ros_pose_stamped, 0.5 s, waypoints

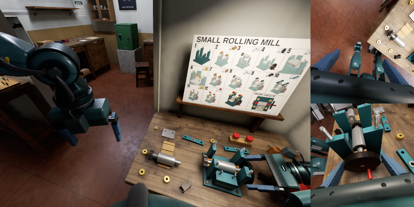R 264 -388 60, 33 75 -58, 91 -41 0, 95. L 330 130 270, -1 0 -100, 0 -100 0, 110. Base. Camera 115 -10 548, 78 -9 -61, -12 -99 0
right_pose: {position: {x: 0.2641, y: -0.3880, z: 0.0595}, orientation: {x: -0.744, y: -0.483, z: -0.386, w: 0.251}}
right_gripper: {position: 0.0949}
left_pose: {position: {x: 0.3303, y: 0.1302, z: 0.2700}, orientation: {x: 1.000, y: 0.000, z: -0.003, w: 0.002}}
left_gripper: {position: 0.1100}
base: {forward: 0.0000, left: 0.0000, turn_left: 0.000}

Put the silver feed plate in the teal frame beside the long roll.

right_pose: {position: {x: 0.2568, y: -0.4043, z: 0.0735}, orientation: {x: -0.741, y: -0.486, z: -0.388, w: 0.253}}
right_gripper: {position: 0.1005}
left_pose: {position: {x: 0.3300, y: 0.1298, z: 0.2705}, orientation: {x: 1.000, y: 0.000, z: 0.003, w: 0.000}}
base: {forward: -0.0001, left: -0.0001, turn_left: -0.001}
